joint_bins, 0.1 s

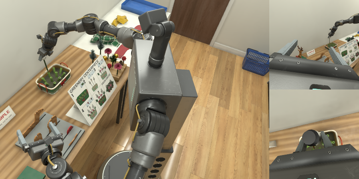R joints 79 44 -95 53 -53 -14 -57, 699 -529 219, 40 -20 -89, -43 -90 1, 45. L joints 22 47 8 127 -56 5 -121, 512 245 513, 57 -82 -7, -79 -53 -30, 110. Torso joints 927. Base. Camera 262 736 1295, -13 -68 -72, -99 5 14

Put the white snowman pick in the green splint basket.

127 128 128 128 129 128 128 92 128 128 128 128 128 128 128 255 128 128 128 128
